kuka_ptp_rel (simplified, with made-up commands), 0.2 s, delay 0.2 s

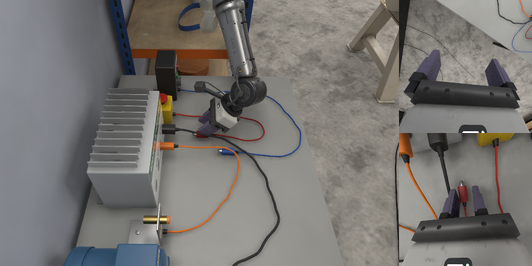R joints -41 35 -14 96 -18 -68 -48, 67 -487 920, 0 -62 -78, -100 0 0, 28. L joints 71 17 -80 103 -111 79 11, 479 -54 1308, 11 -30 -95, -95 -32 -1, 94. Torso joints 694. Camera 623 -511 1569, -63 1 -78, 0 100 1

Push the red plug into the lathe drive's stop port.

R: PTP_REL {A1 0.83, A2 -0.44, A3 -0.35, A4 -1.70, A5 -0.34, A6 0.92, A7 0.21}
L: PTP_REL {A1 0.01, A2 -0.03, A3 0.01, A4 -0.05, A5 0.00, A6 -0.01, A7 -0.02}
